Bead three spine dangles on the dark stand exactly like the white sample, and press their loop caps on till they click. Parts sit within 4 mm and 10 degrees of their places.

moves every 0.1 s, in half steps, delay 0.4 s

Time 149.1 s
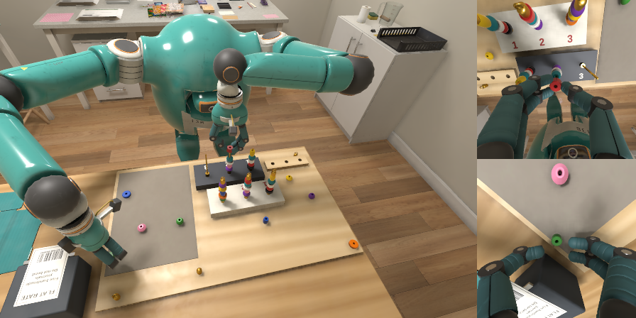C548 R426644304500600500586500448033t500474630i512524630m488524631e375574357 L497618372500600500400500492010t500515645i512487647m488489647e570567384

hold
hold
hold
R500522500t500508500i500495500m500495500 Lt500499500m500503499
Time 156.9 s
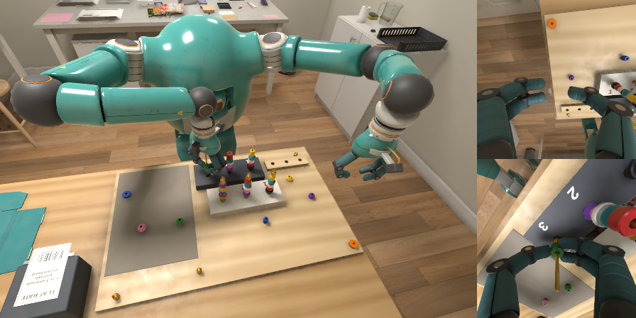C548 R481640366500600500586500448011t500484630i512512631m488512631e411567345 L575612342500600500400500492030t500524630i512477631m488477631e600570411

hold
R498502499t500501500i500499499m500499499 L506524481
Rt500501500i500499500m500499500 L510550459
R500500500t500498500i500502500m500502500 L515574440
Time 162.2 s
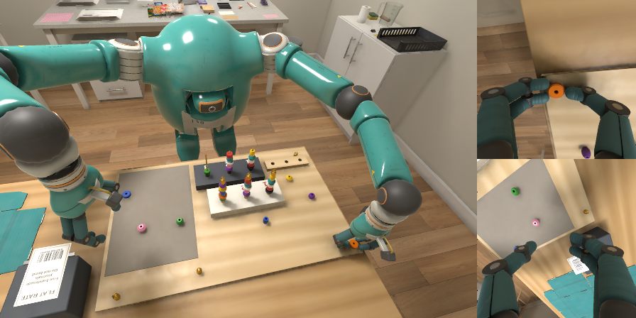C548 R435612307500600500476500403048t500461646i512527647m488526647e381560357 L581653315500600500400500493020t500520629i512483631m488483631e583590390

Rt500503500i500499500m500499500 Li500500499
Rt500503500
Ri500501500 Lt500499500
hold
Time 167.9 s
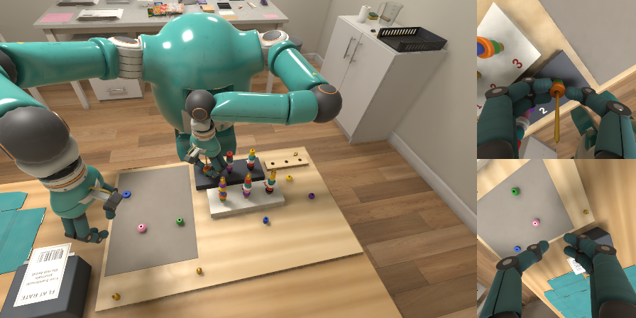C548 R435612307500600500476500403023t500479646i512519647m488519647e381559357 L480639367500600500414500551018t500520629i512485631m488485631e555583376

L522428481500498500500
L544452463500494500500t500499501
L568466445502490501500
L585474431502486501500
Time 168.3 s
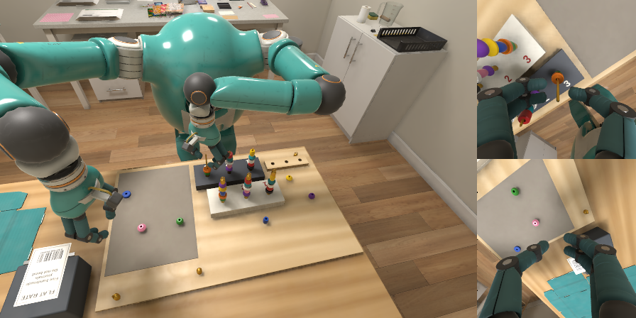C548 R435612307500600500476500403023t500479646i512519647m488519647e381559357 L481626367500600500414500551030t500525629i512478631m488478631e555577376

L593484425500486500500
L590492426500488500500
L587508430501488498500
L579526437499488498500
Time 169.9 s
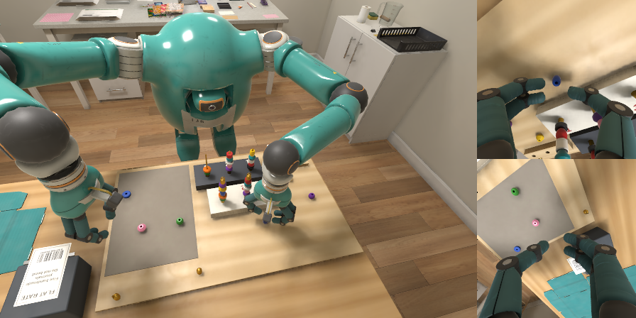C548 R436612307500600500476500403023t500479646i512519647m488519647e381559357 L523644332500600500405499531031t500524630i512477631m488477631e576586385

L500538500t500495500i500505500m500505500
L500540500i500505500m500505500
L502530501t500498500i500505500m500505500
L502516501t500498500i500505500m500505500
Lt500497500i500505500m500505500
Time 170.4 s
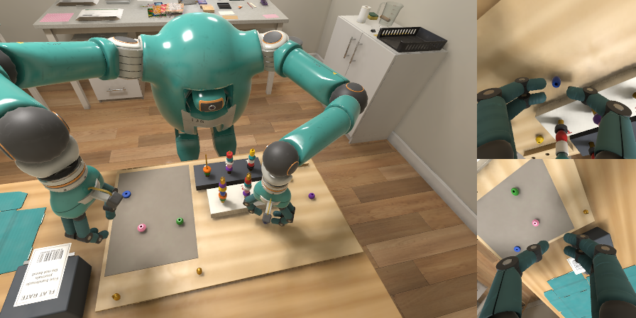C548 R435612307500600500476500403023t500479646i512519647m488519647e381559357 L523645332500600500405500531025t500522630i512479631m488479631e576586385

L500500500t500496500i500505500m500505500
Lt500496500i500505500m500505500
Lt500496500i500505500m500505500
Lt500498500i500502500m500505500
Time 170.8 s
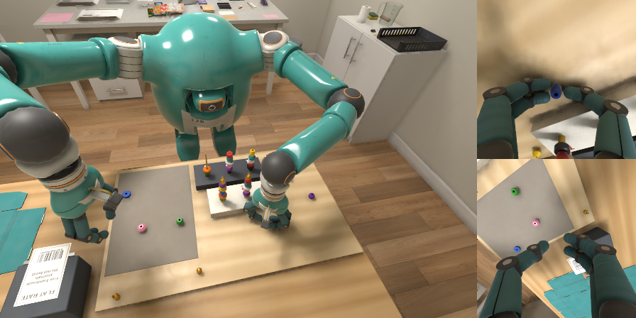C548 R436612307500600500476500403023t500479646i512519647m488519647e381559357 L523652332499600500405499531017t500518630i512485631m488485631e576590385

Lt500501499i500500499m500505499
Lt500499498i500502499m500501499
Lt500497498
L500492500i500503499
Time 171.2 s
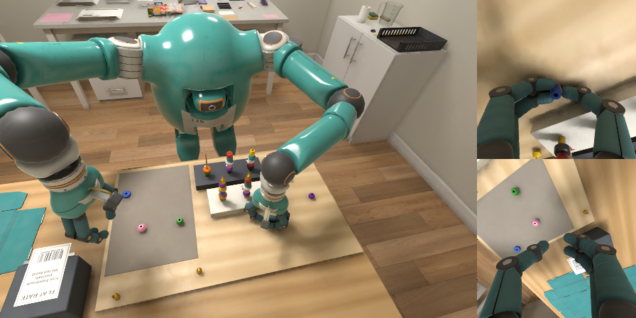C548 R436612307500600500476500403023t500479646i512519647m488519647e381559357 L523652332499600500405499531008t500515630i512489631m488490631e576590385

L500480500
L498458499m500501499
L495436503
L485406510500502500500
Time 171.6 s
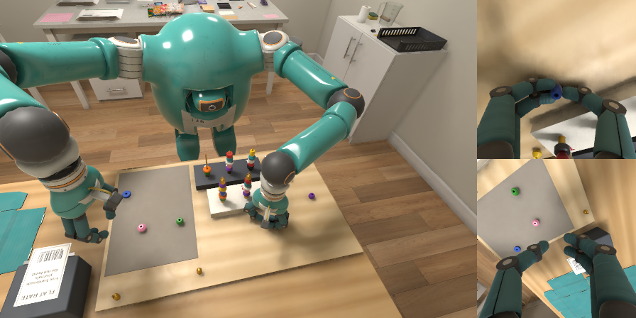C548 R435612307500600500476500403023t500479646i512519647m488519647e381559357 L523652332500600500405499531007t500515629i512490631m488492631e576590385

L475386520500504500500
L470386525500504500500
L464402529500504500500
L448426541500506500500
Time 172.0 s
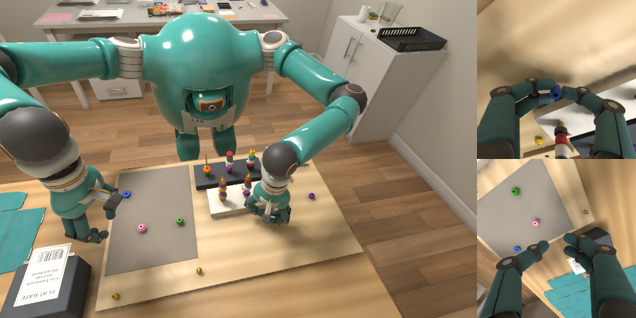C548 R436612307500600500476500403023t500479646i512519647m488519647e381559357 L523643332500600500405500531006t500514629i512490631m488492630e576586385

L432448553502510501500
L416470567502512501500e467474486
L404486578500514500500
L396494584500514500500
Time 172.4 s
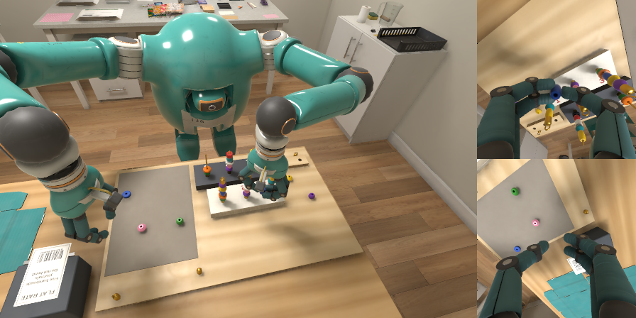C548 R435612307500600500476500403023t500479646i512519647m488519647e381559357 L517620337499600499406500534006t500514629i512490631m488492630e574574384

L401498582502514501500
L415504569502512501500
L437508552500510500500
L466506530
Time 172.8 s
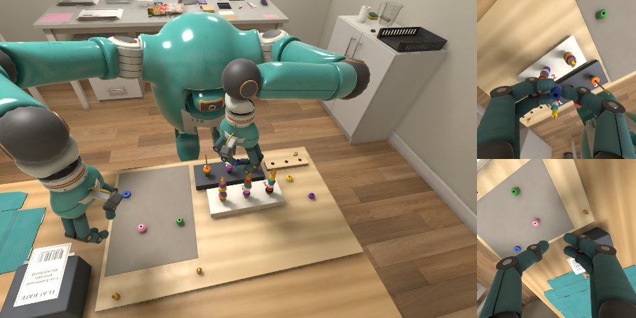C548 R436612307500600500476500403023t500479646i512519647m488519647e381559357 L499612352500600499409500542006t500514629i512490631m488492630e567568382

L489502509
hold
hold
L501518498
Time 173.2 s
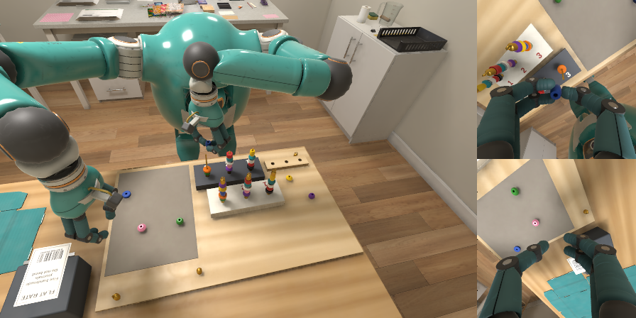C548 R435612307500600500476500403023t500479646i512519647m488519647e381559357 L482613367500600500414500550006t500514629i512490631m488492630e554567377

L501536498
L501538498
L501528498
L500522500
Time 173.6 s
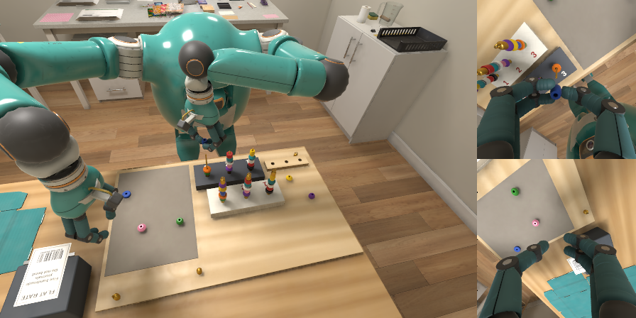C548 R436612307500600500476500403023t500479646i512519647m488519647e381559357 L480613368500600500414500551006t500514629i512490631m488492630e553567377

L500518500
L500518500
L500520500
L500528500
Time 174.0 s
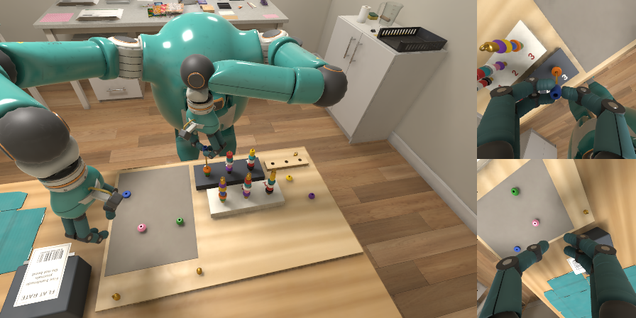C548 R436612307500600500476500403023t500479646i512519647m488519647e381559357 L480620368500600500414500551006t500514629i512490631m488492630e554571376

L500538500
L500546500t500499500i500504498m500501500
L500546500
L500538500
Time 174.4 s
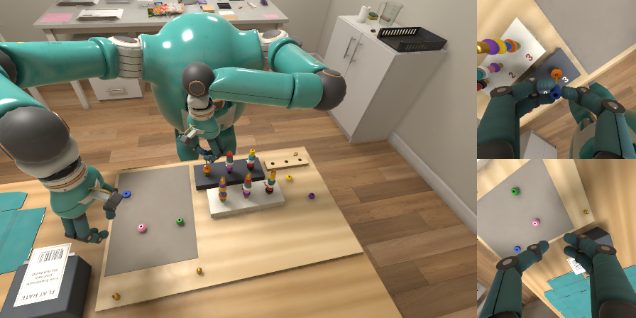C548 R435612307500600500476500403023t500479646i512519647m488519647e381559357 L480624368500600500414500551006t500514629i512490631m488492630e554574376

L500526500
L500514500
hold
hold
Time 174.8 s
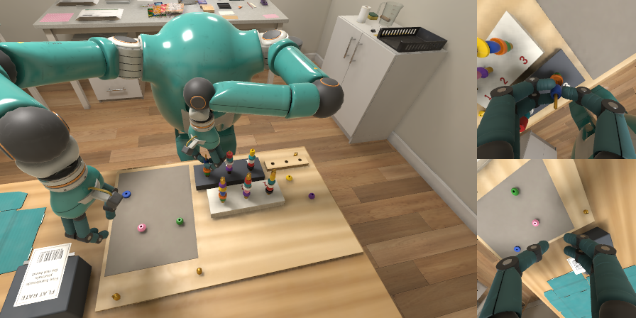C548 R435612307500600500476500403023t500479646i512519647m488519647e381559357 L480633368500600500414500551006t500514630i512491631m488492631e554579376

Li500502499
Lt500499500i500501500
Lt500501500i500499500m500499500
L500492500t500502500i500498500m500498500
L502470501t500504500i500496500m500496500
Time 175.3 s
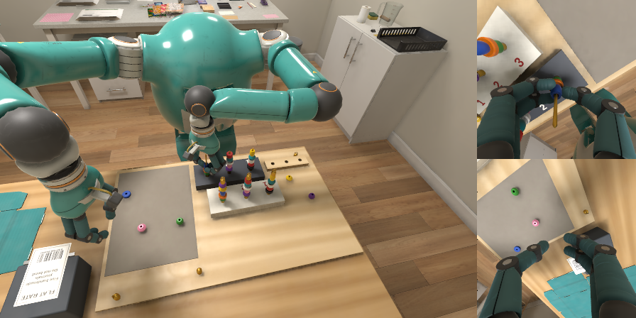C548 R435612307500600500476500403023t500479646i512519647m488519647e381559357 L480637368500600500414500551006t500515630i512491631m488492631e555581376

L502448501t500505500i500495500m500495500e499460502
L510430501t500511501i500487500m500485500e505452506
L520426502t500509499i500487499m500485500
L545444503502498501500
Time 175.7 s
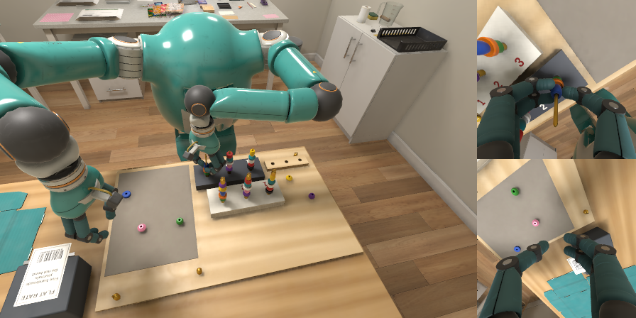C548 R436612307500600500476500403023t500479646i512519647m488519647e381559357 L480636368500600500414500551008t500516630i512489631m488491631e555581376

L568472503502496501500
L594486505500494500500i500498500m500498500
L613492506500494500500
L621498506502492501500
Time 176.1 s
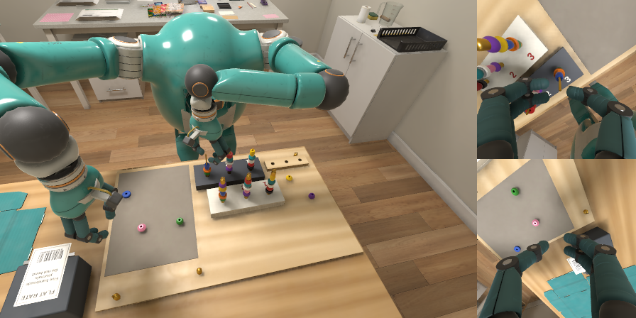C548 R435612307500600500476500403023t500479646i512519647m488519647e381559357 L482623368500600499414500551028t500525631i512479631m488480631e557572377

L621502506502492499500
L619510506501494498500
L611518505501494498500
L592536506e562508572
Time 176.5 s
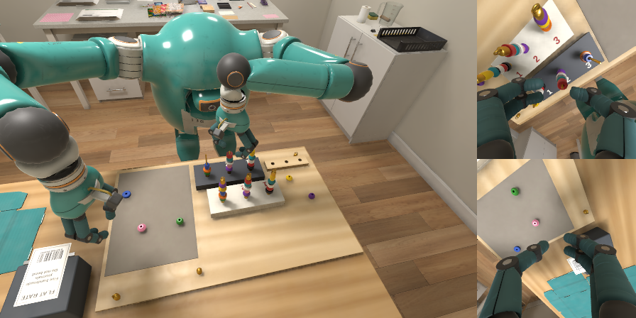C548 R435612307500600500476500403023t500479646i512519647m488519647e381559357 L502618369499600499412500547036t500527629i512474630m488474631e574571385

L574556505500496500500
L562580501500496500500
L558594502501496498500
L545580503
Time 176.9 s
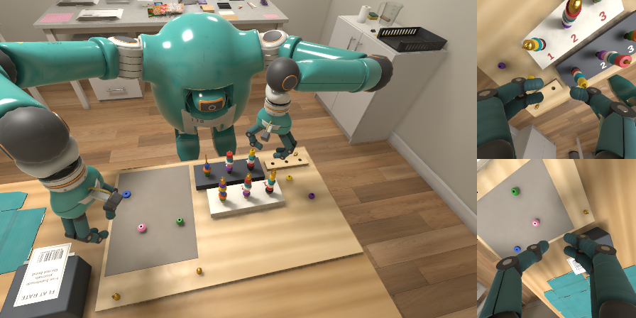C548 R436612307500600500476500403023t500479646i512519647m488519647e381559357 L527620370499600500409500543036t500527629i512474630m488474631e594574402

L532558503
L516530501
hold
hold
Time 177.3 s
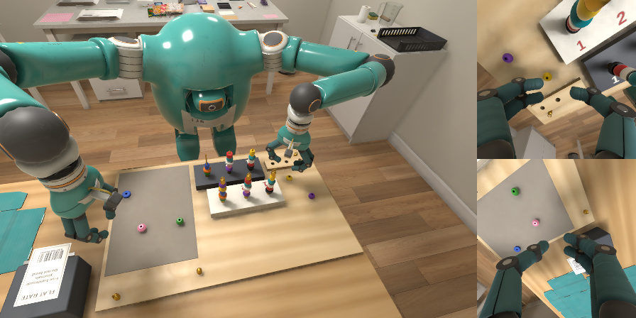C548 R435612307500600500476500403023t500479646i512519647m488519647e381559357 L542636370499600500408500540036t500527629i512474630m488474631e603579414

hold
hold
L499520502t500494500i500504500m500504500
L499540502i500505500m500505500
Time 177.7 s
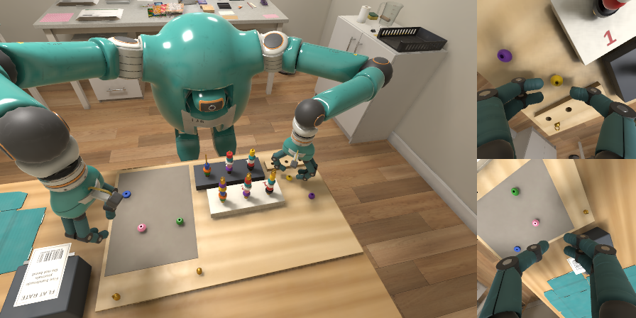C548 R435612307500600500476500403023t500479646i512519647m488519647e381559357 L546644370500600500408500540036t500527629i512474630m488474631e605582417

L500542500m500505500
L500530500t500497500i500505500m500505500
L500516500i500505500m500505500
Lt500498500i500505500m500505500
Lt500498500i500505500m500505500
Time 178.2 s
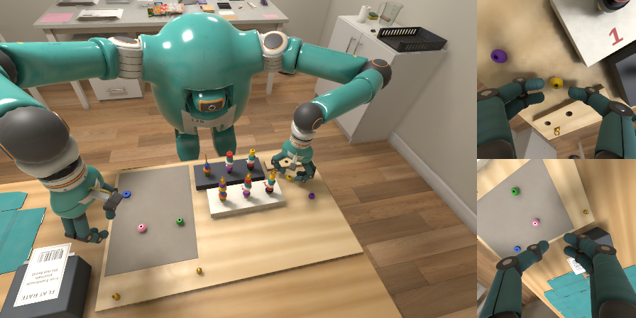C548 R435612307500600500476500403023t500479646i512519647m488519647e381559357 L546648371500600500408500540030t500524629i512477630m488476631e605584417

Lt500497500i500505500m500505500
L500500500t500496500i500505500m500505500
Lt500496500i500505500m500505500
Lt500501500i500499500m500505500
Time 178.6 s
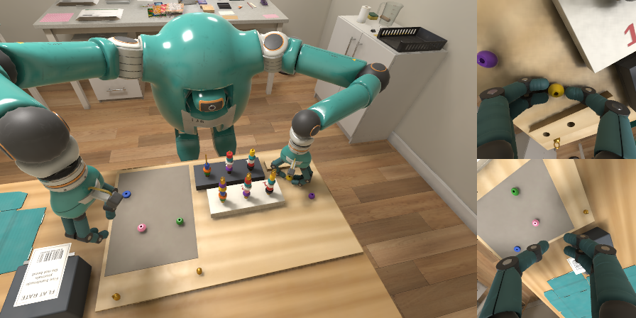C548 R435612307500600500476500403023t500479646i512519647m488519647e381559357 L546652370500600500408500540021t500521629i512482630m488482631e605587417

Lt500500499i500501499m500501499
Lt500498499i500502499m500501499
L500494500t500497499m500500499
L498484499
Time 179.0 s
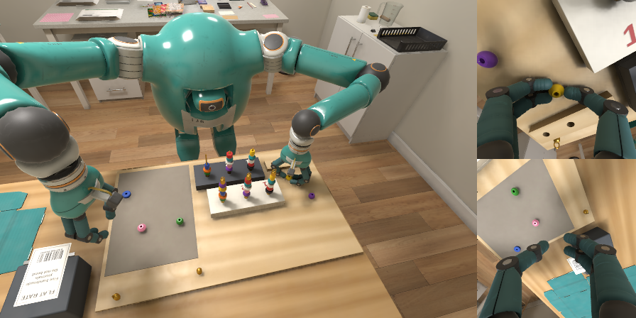C548 R435612307500600500476500403023t500479646i512519647m488519647e381559357 L546652370500600500408500540014t500518630i512487631m488487631e605587417

L498470499t500497499m500502499
L494454500
L478436498e492468485
L459422497
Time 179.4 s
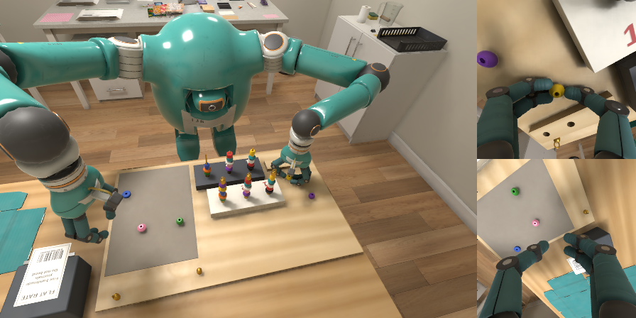C548 R436612307500600500476500403023t500479646i512519647m488519647e381559357 L546652370500600500408500539014t500518630i512487631m488488631e605586417

L443412496502504501500
L434410497
L430422496500504500500
L426442495500504500500
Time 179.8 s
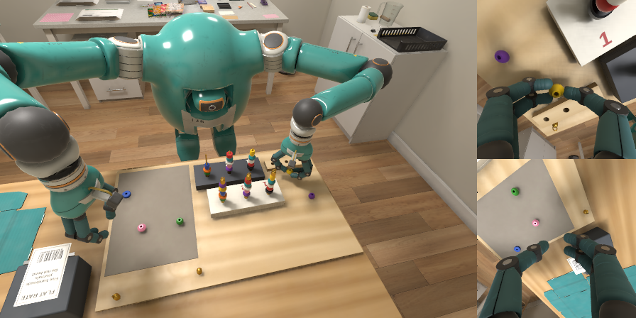C548 R436612307500600500476500403023t500479646i512519647m488519647e381559357 L544642370500600500408500540013t500518629i512487631m488488631e604582416

L410460495500504500500e435476431
L393472494500506500500e422480425
L385478496500506500500e409482426
L381480494499508502500e399484431
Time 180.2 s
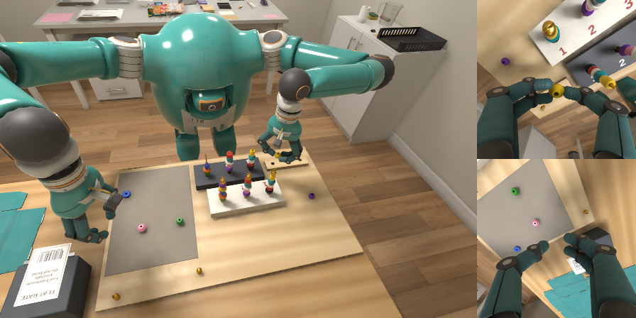C548 R435612307500600500476500403023t500479646i512519647m488519647e381559357 L531624370500600500409500542013t500518629i512487631m488488631e596575405

L383482495499508502500e398484441
L387484494500506500500e399484452
L406488495498504499500e414484467
L428498498498504501500
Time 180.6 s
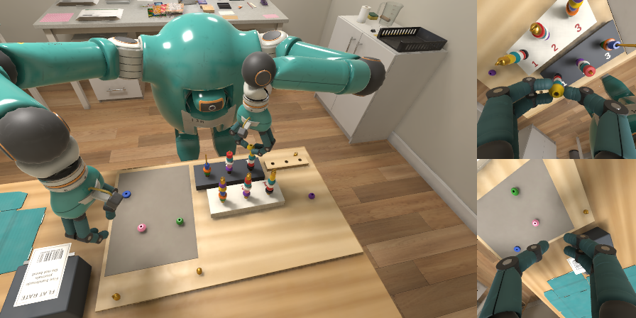C548 R435612307500600500476500403023t500479646i512519647m488519647e381559357 L509617369500600500411500546013t500518629i512487631m488488631e580571389

L463504498
hold
hold
hold
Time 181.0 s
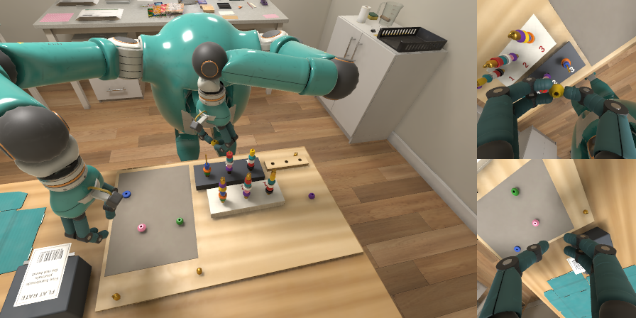C548 R435612307500600500476500403023t500479646i512519647m488519647e381559357 L485613368501600500413500550013t500518629i512487631m488488631e558567378

L500518500
L502536501
L502538501
L502530499
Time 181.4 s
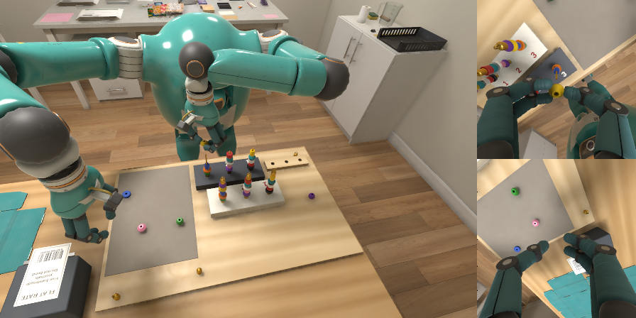C548 R436612307500600500476500403023t500479646i512519647m488519647e381559357 L480613368500600500414500551013t500518629i512487631m488488631e554567377

L500522500
L500518500
L500518500
L500522500
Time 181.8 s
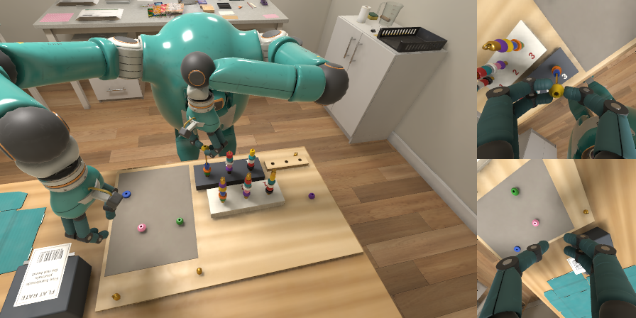C548 R436612307500600500476500403023t500479646i512519647m488519647e381559357 L480619368500600500414500551013t500518629i512487631m488488631e554570376

L500530500
L500536500
L500534500i500503498
L500526500
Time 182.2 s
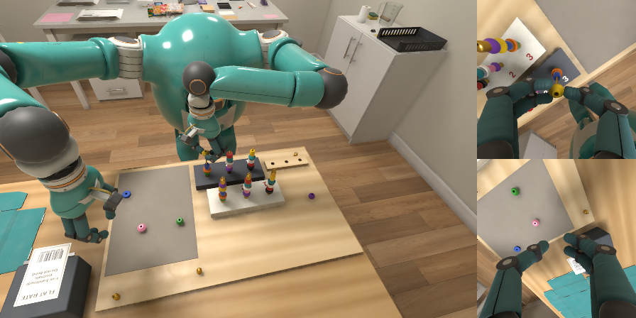C548 R435612307500600500476500403023t500479646i512519647m488519647e381559357 L480623368500600500414500551013t500518629i512487631m488488631e555573376

L502514501
hold
hold
hold
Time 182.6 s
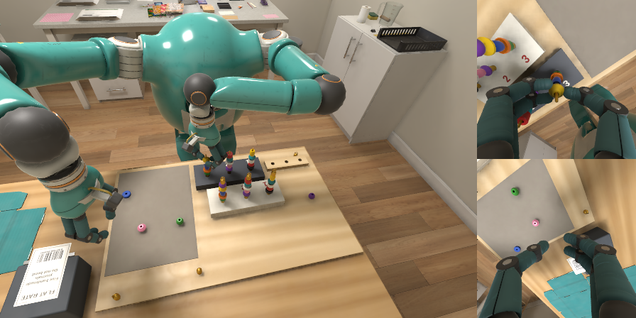C548 R435612307500600500476500403023t500479646i512519647m488519647e381559357 L480630368499600500414500551013t500518629i512487631m488488631e555577376

L500500500t500499500i500501500m500501500
Lt500500499i500501500m500501500
Lt500502500i500498500m500498500
L500494500t500503500i500497500m500497500
L498478499t500504500i500496500m500495500
L498460499t500506500i500493500m500491500
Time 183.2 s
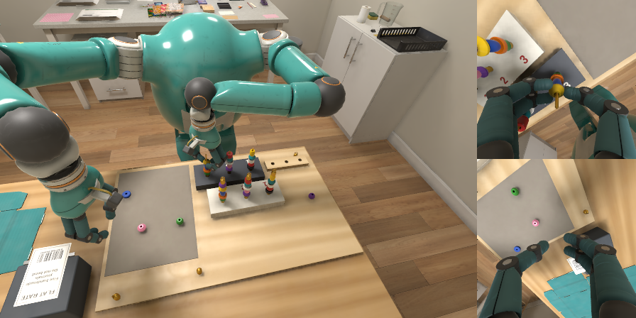C548 R435612307500600500476500403023t500479646i512519647m488519647e381559357 L480632368499600500414500551013t500518630i512487630m488488631e555578376

L500440500t500503500
L500426500t500501500i500495500
L500434500
L500452500
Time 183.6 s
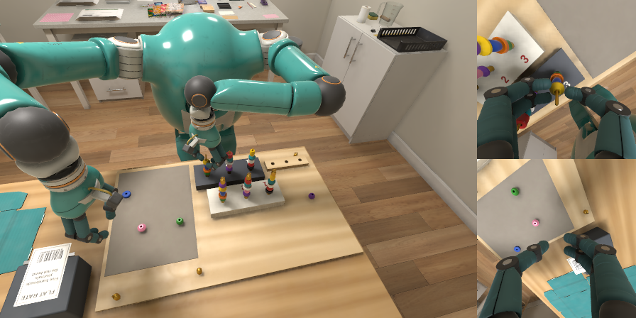C548 R436612307500600500476500403023t500479646i512519647m488519647e381559357 L480630368499600500414500551019t500521630i512484631m488485631e555577376

L500476500
L500494500
L500500500
hold
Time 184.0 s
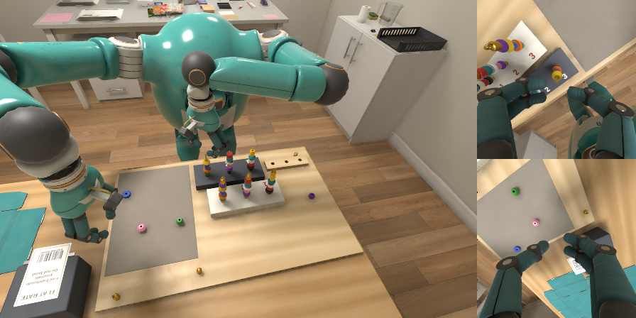C548 R435612307500600500476500403023t500479646i512519647m488519647e381559357 L480616368499600500414500551028t500524630i512479631m488478631e554569377

hold
Lt500506506i500494506m500494506
Lt500520515i500478515m500478515
Lt500540517i500460516m500460516
Lt500543510i500455509m500456509
Lt500532502i500468502m500469502
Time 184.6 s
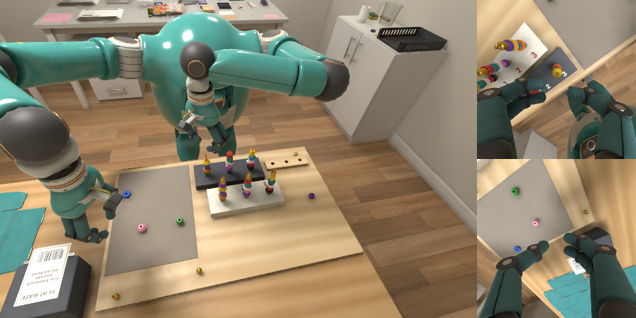C548 R435612307500600500476500403023t500479646i512519647m488519647e381559357 L480613368500600500414500551029t500524630i512478631m488478631e554567377

Lt500517498m500484499
Lm500494499
hold
L502500499t500495500i500504500m500504500
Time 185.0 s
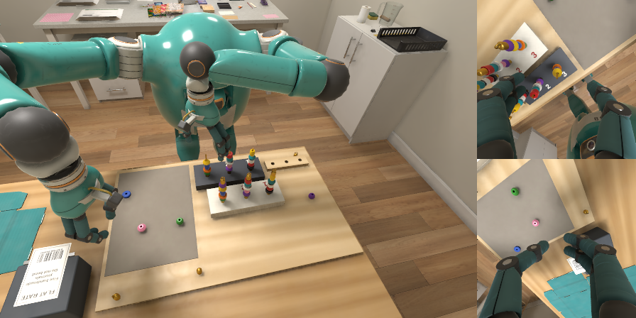C548 R436612307500600500476500403023t500479646i512519647m488519647e381559357 L480613368500600500414500551111t500564647i512436648m488436648e554567377

L515498498t500488500i500512500m500512500
L528496496t500488500
L535496494t500490499i500511499m500511499
L537498494t500493499i500511499m500510499
L544496492t500494500i500511500m500511500
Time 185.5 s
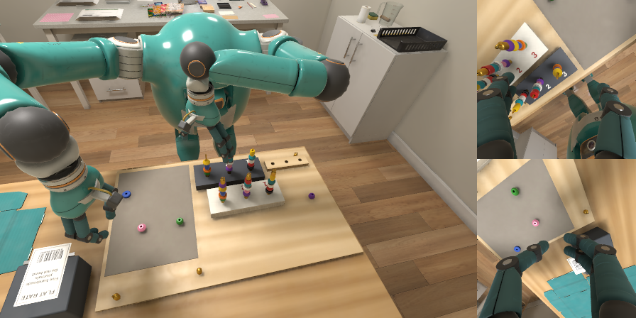C548 R435612307500600500476500403023t500479646i512519647m488519647e381559357 L481613368500600500414500551126t500572646i512429647m488429647e554567377

L553494490t500495500i500512500m500512500
L561494491t500494500i500513500m500513500
L561494491t500493500i500512500m500512500
L562494489t500492500i500512500m500512500e551488532
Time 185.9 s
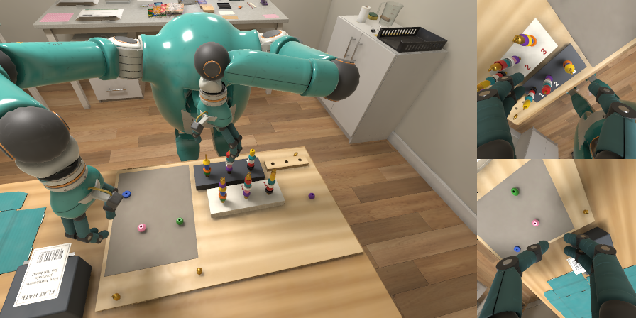C548 R436612307500600500476500403023t500479646i512519647m488519647e381559357 L489613366499600500414500551098t500559645i512444646m488443646e560568379

L562494489502500499500t500491500i500512500m500512500e550470537
L562494489t500491500i500512500m500512500e546478536
L562494489t500491500i500512500m500512500
L564498489500500500500t500491500i500505500m500505500
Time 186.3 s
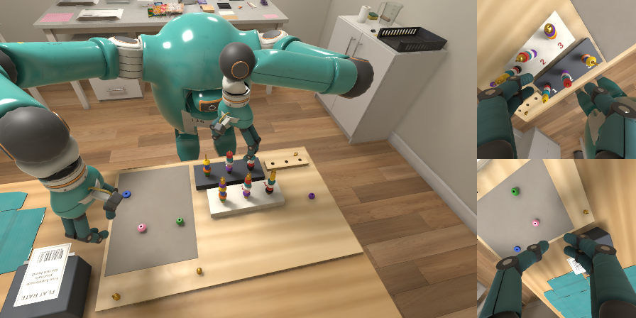C548 R436612307500600500476500403023t500479646i512519647m488519647e381559357 L502611364499600499414500551077t500552646i512458646m488457646e571569384

L564498489t500488500i500505500m500505500
L564500489t500488500m500503500
L562500489t500492500i500501500m500501500
L560500488t500498499i500504499m500504499
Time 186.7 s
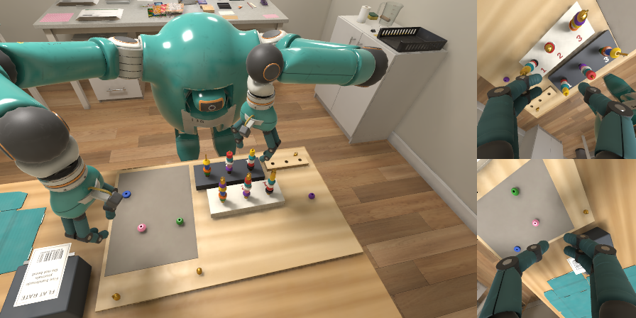C548 R435612307500600500476500403023t500479646i512519647m488519647e381559357 L515610361500600500414500551054t500542646i512471647m488471647e581565391

L562502489t500497500i500501500m500501500
L563502491t500497500i500501500m500502500
L563502491t500496500i500501500m500501500
L559500490i500499500m500500501
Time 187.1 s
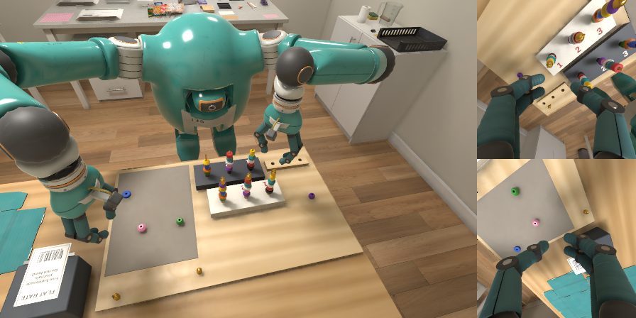C548 R435612307500600500476500403023t500479646i512519647m488519647e381559357 L529610359499600500414500551039t500530646i512474647m488474647e589567399

L559502490t500497500i500502500m500502500
L557502490t500499500i500499500m500499500
L555502489
L550506492m500499500e512496522
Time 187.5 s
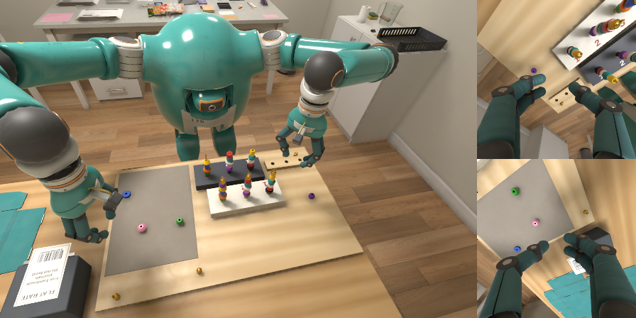C548 R436612307500600500476500403023t500479646i512519647m488519647e381559357 L542610357499600500414500551034t500527645i512476646m488476646e596568406

L542512493
L526520495
L516528496502500499500
L511532499
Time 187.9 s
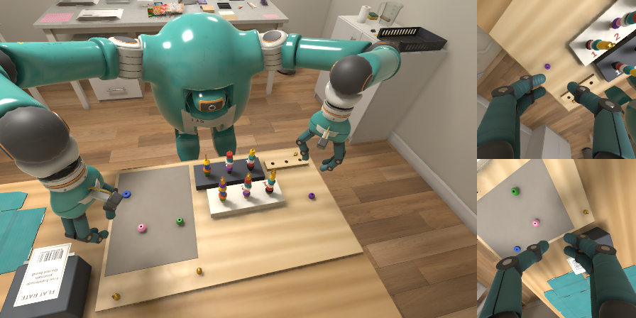C548 R435612307500600500476500403023t500479646i512519647m488519647e381559357 L554611354499600500414500551033t500526645i512475646m488475646e600569411

L507538498500500500500
L504548499
L502556501
L502560501
